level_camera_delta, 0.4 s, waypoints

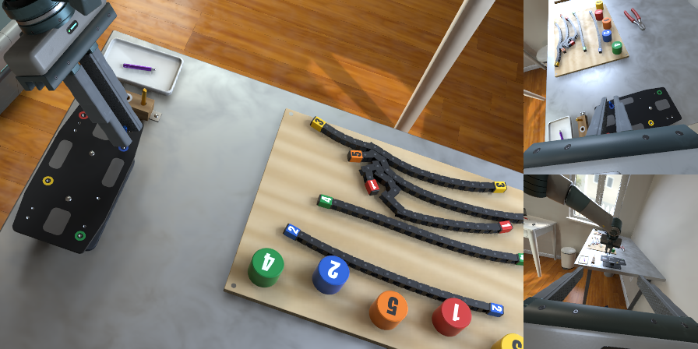R -466 596 703, 87 30 -40, -38 -12 -92, 128. L -25 749 526, 53 81 -24, -41 0 -91, 15. Camera 839, 16 83 53, 98 -19 0

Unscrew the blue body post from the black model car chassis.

R501500500 L500504501500560501500
